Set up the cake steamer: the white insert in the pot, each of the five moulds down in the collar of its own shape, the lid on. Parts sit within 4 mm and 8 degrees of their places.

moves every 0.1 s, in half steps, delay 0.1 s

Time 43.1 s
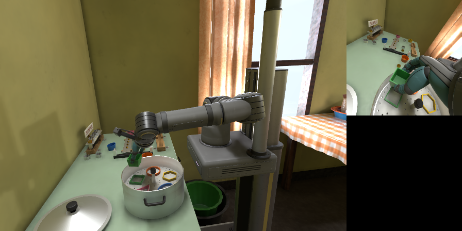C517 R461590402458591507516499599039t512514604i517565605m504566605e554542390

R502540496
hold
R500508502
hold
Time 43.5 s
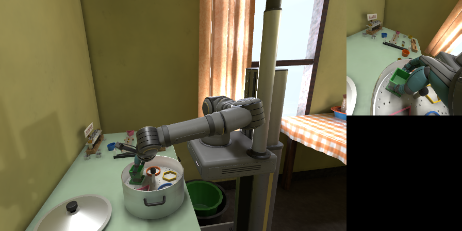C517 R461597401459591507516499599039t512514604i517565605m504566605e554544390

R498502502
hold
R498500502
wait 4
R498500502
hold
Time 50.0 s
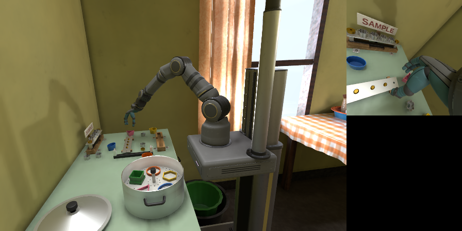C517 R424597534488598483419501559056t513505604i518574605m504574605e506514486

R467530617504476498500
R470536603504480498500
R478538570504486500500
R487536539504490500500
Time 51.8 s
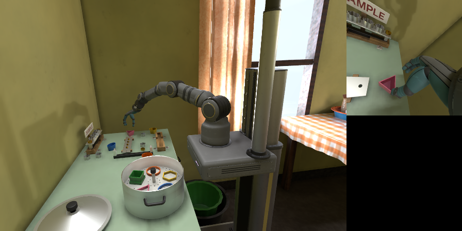C517 R418607555492599485411500545057t513504604i518574605m504574605e500539499

R497544486
R497548488
R497546490
R497538492
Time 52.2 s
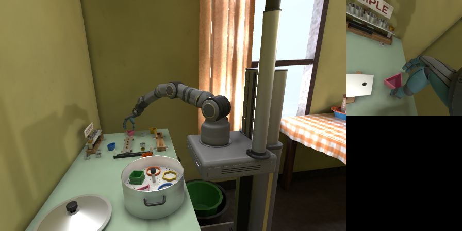C517 R417615552492599485411500546060t513503604i518576605m504575605e499542500

R498522496
R498510496
R498502498
hold
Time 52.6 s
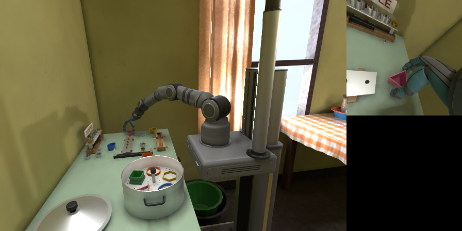C517 R417618552492599485411500546060t513503604i518576605m504575605e499544500

R500500500
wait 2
Rt500506500i500495500m500494500
Rt500512500i500489500m500489500
Rt500512500i500489500m500488500
Rt500511500i500489500m500490500
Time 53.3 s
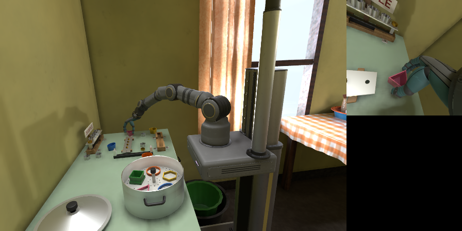C517 R417618552492599485411500546045t513511605i518568606m504568605e499544500

Rt500503500i500498500m500499500
Rt500505499i500498499m500500499
R500488498
R500468498500502500500t500507499i500495499m500496499
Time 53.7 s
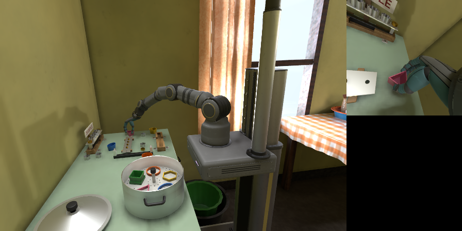C517 R417618552492599485411500546037t513515604i518564605m503565605e499543500

R503444486500508500500
R509426465500514500500
R519416434500520500500
R530418403500526498500i499497500
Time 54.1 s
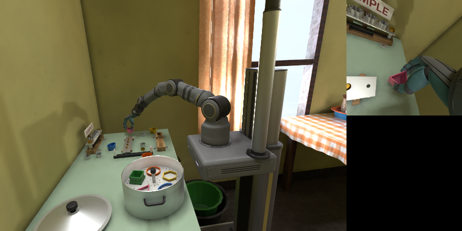C517 R418608548491598485414500551035t513516604i518563605m503563605e500529495

R538428377502532498500
R543442362502536498500
R545454356502536498500
R545464358500538498500
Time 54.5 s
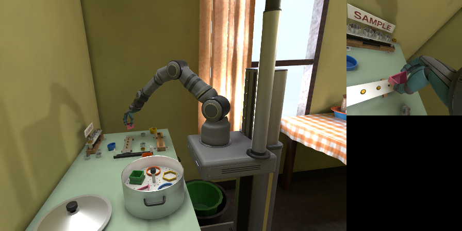C517 R424596527489599488425500567035t513516604i518563605m503563605e504507473

R543472362500538498500e522452348
R542476368500538498500e528470353
R540480370500536498500e535484363
R539484364500538496500e543496362
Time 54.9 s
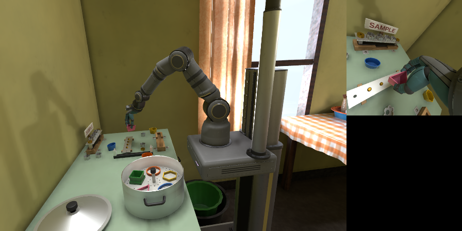C517 R432591503487599491442500582035t513516604i518563605m503563605e509500448

R541484356502542496500e551506361
R544484352502544496500e561518363
R544484350504546498500e566526372
R544486348502546498500
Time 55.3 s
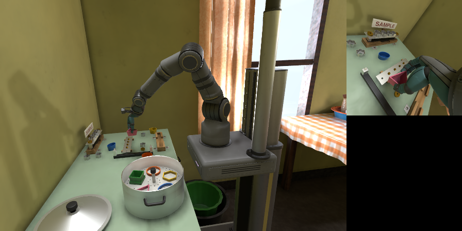C517 R440589478487599494464501593035t513516604i518563605m503563605e519502424

R544488346502544498500
R544490346502544498500
R544490346502544496500
R544492346502544496500
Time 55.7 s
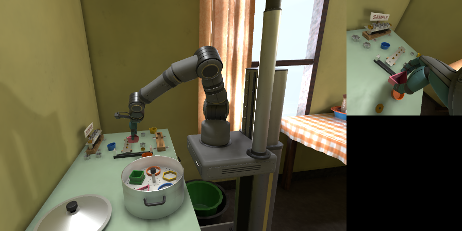C517 R449587452486599498491501600035t513516604i518563605m503563605e530508410

R546494346500542496500
R546496344500540498500
R546498344500540498500
R544502344500538496500
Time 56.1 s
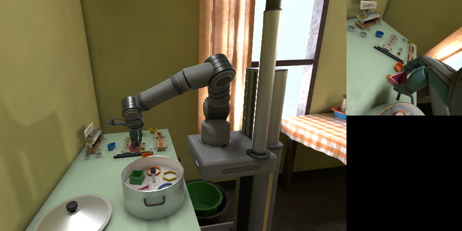C517 R457586425487599502517500599035t513516604i518563605m503563605e535515403

R544504346500536496500
R544510350500534496500
R543518360500530498500
R533530389498524498500
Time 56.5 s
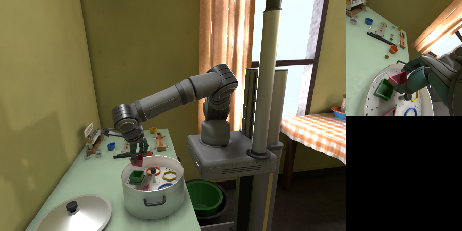C517 R465587398489599505538500592035t513516604i518563605m503563605e533524397

R522540424498516498500
R511542459498510498500
R505540484
R502528496
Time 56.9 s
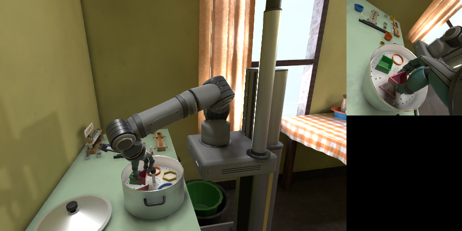C517 R469594385490599505547500588035t513516604i518563605m503563605e530530395

hold
hold
R498502502
hold
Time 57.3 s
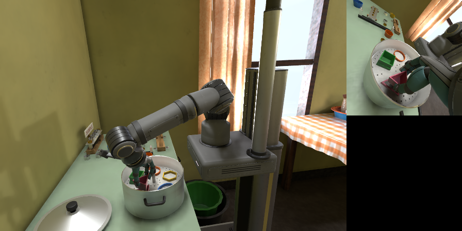C517 R469597385491599505547500588035t513516604i518563605m503563605e530530394

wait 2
R500498502
hold
R500502502500498502500
R500508502502496506500
